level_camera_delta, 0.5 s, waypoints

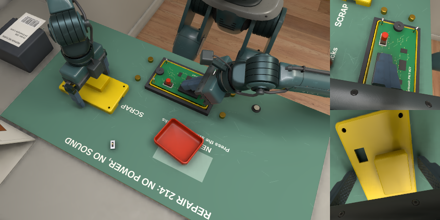R -194 589 398, 0 100 0, 46 0 89, 109. L 59 562 382, -64 69 33, 46 0 89, 0. Base. Camera 617, 0 88 48, 100 0 0

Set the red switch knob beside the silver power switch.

R502478499499500500501 L501503500501500499500 B499500500
